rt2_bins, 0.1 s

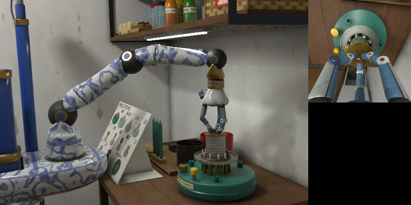R 553 -316 219, -1 1 -100, 90 -44 -1, 13, tips 0 -15 147, 11 6 146, -14 9 146. Base. Camera -107 -1376 500, 37 92 -14, 93 -38 -3

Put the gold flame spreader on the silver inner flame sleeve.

0 128 128 128 128 128 128 206 128 122 128 133 131 128 123 131 128 128 128 128
